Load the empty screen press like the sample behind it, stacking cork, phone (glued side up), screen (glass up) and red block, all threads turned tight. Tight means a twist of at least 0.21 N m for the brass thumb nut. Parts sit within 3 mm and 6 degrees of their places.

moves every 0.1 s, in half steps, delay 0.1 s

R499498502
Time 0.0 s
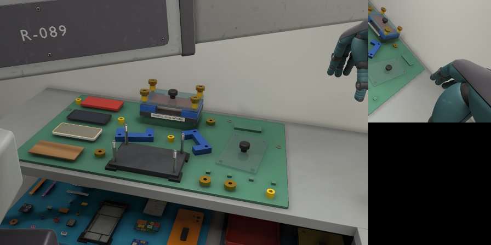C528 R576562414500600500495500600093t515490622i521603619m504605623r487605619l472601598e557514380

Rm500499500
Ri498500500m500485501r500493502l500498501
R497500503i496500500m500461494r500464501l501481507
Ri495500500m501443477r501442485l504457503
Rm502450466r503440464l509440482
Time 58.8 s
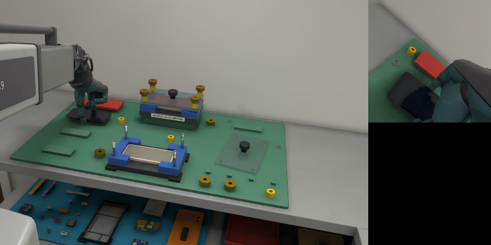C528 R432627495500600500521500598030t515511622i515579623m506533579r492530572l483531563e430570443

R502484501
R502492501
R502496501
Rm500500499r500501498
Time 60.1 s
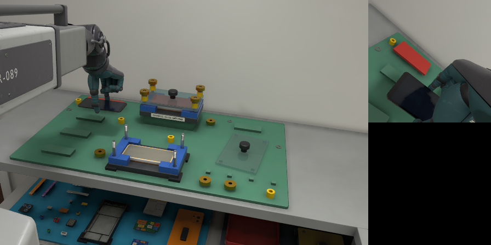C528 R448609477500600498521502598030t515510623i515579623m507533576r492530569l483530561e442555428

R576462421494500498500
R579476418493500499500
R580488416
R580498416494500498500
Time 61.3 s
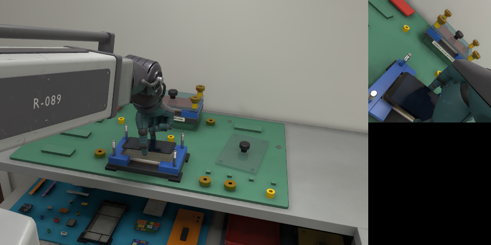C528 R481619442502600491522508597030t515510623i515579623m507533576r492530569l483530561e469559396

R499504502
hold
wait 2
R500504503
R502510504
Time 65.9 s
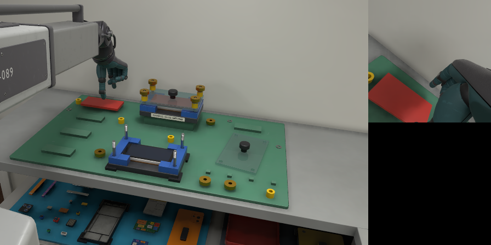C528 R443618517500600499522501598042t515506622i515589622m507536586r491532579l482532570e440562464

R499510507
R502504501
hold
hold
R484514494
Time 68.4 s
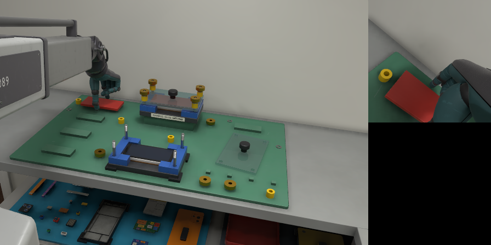C528 R437628517500600500521500598042t515506622i515589622m507536586r491532579l482532570e435571465

Ri500494500
Ri500493500
Rt500502500i500492500
Ri500492500
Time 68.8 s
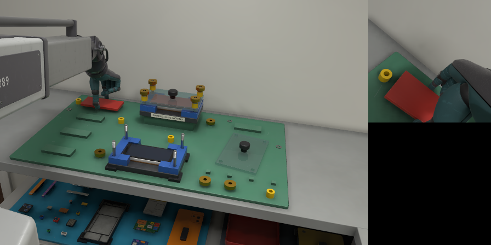C528 R437627517500600500521500598034t515509622i515581622m507536586r491532579l482532570e435571465

Rt500500501i500497500
R500502500t500505500i500493500m500499499r500499498l501500499
Rt500511499i501489500m500498496r500499496l501499496
R500504500m500498496l502499496
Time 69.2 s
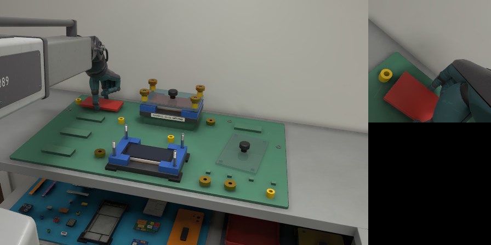C528 R437628517500600500521500598032t515510622i515579623m507536586r491531578l482532570e435571465

Rt500512498i501486499m500498496r500499496l502499496
Ri501485499m500498496r500499496l502500496
R502502501m500499496r500499496l501499496
Rm500499496r500499496l501499496
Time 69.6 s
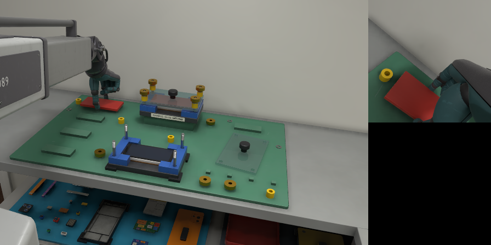C528 R437628517500600500521500598030t515511622i515579623m507533580r492530573l484531564e435571465

Rm500499496r500499496l500499496
Rm500499496r500499496
Rm500499496r500499496l500500498
Rm500500496r500499496l500501498
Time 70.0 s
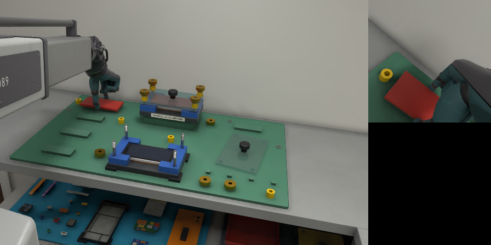C528 R437628517500600500521500598029t515511622i515579623m507532576r492529569l484530559e435571465

hold
Rm500500497r500500496
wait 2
R502500501
R502496501
R502492501
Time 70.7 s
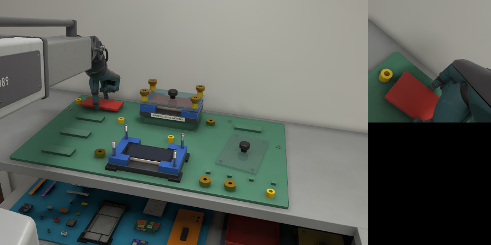C528 R437627517500600500521500598029t515511622i515579623m507532570r492528565l483531557e435571465

R500490500
R501488498
R501486498
R502482501
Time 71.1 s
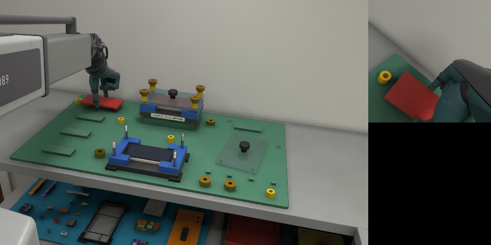C528 R437625517500600500521500598029t515511622i515579623m507532570r492528565l483531557e435569465

R502482501
hold
R500496500
hold
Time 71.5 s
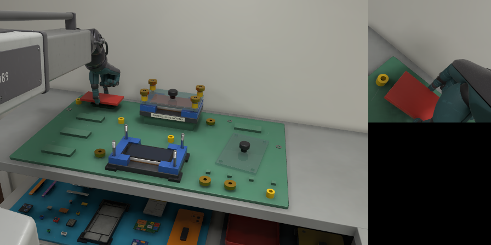C528 R437623517500600500521500598029t515511622i515579623m507532570r492528565l483531557e435567465

hold
R512478484
R524454463499500502500
R533436444497500500500
R539430433
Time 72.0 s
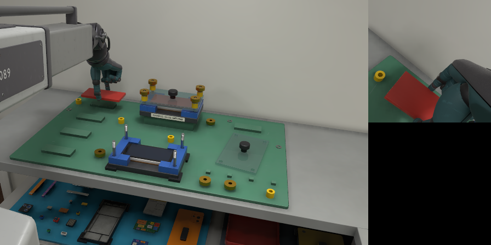C528 R440616512500600499521501598029t515511622i515579623m507532570r492528565l483531557e437562461

R544428427497500500500
R548434423496500499500
R552446415
R553462411496500499500
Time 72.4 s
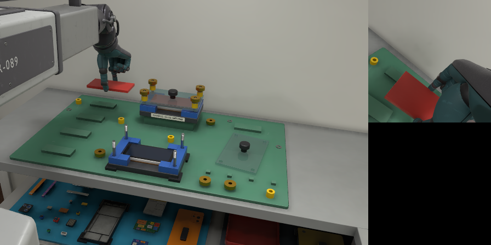C528 R450602496501600498521502598029t515511622i515579623m507532570r492528565l483531557e444549446

R557478406
R557492404496500499500
R558498402494500500500
R557500404494500500500
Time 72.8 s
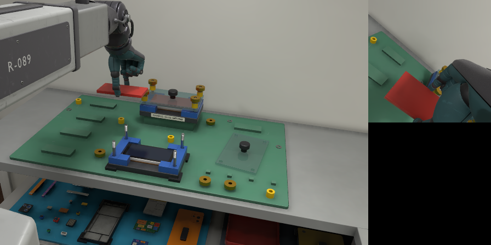C528 R460598478501600496521503598029t515511622i515579623m507532570r492528565l483531557e453544427

R557502404496500499500
R558504405496500499500
R558510405496500499500
R553520411496500499500t499510499i502484499m500501499r500501498
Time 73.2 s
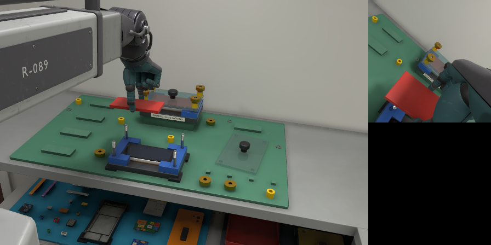C528 R472598457501600494521506598029t515511622i515579623m507532570r492528565l483531557e463543408

R539546433496500499500
R523568461
R510572485
R503564497
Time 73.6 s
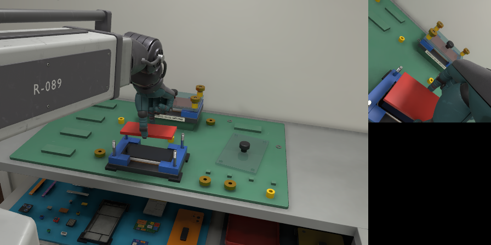C528 R481607442501600492521507598030t514510623i515578623m507533570r492529564l483531557e469550396

R502546501
R500528503
R499514502
hold
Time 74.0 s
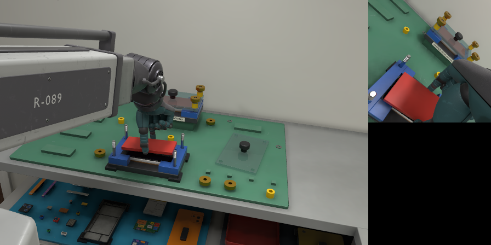C528 R481617442502600492521508598030t514510623i515578623m507533570r492529564l483531557e470558396

hold
R502498501
Rt501512498i501486499
hold
R500502503498502499500
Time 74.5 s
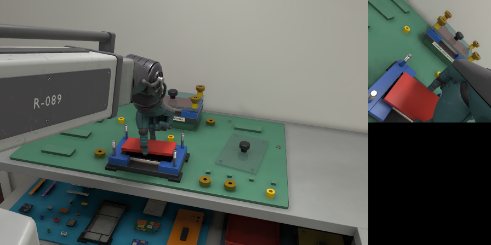C528 R481618442502600492521508598030t514510623i515578623m507533570r492529564l483531557e469559396

R502508504498504499500
R500510506501504498500
R500510503501504498500
R499508502500502500500
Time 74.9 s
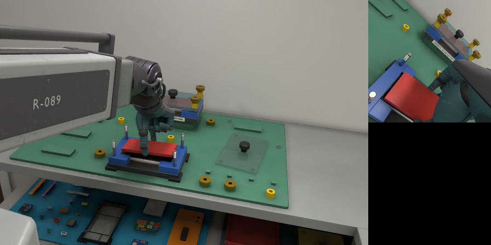C528 R481619442502600491522508597030t514511623i515579623m507533570r492529564l483531557e469560396

R499506502
R497504503
R497504503500500503500
R500504503502500507500
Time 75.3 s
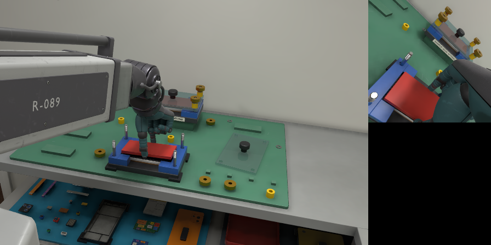C528 R481620442502600492524508597030t514511623i515579623m507533570r492529564l483531557e468561396

R503504503502500507500
R503502503
R502502501506500500500
R501502498514500496500
